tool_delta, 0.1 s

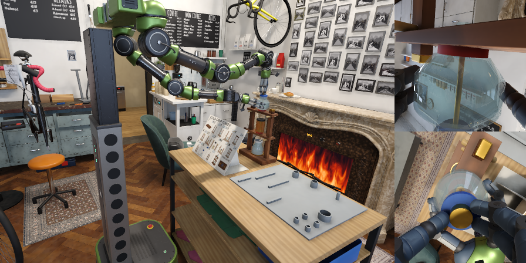R 437 194 1467, 2 100 -1, -49 0 -87, 23, tips 0 -21 145, 12 19 146, -12 19 147. L 436 274 1468, 94 21 -27, 28 0 96, 80, tips 0 48 145, 12 -49 146, -12 -48 146. Base. Camera 657, 1 31 95, 100 -2 0

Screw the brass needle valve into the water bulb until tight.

R500500499502500444501t500500501i500499500m500499499 L500499501500500500485t500479498i500520499m500519499 B500500500
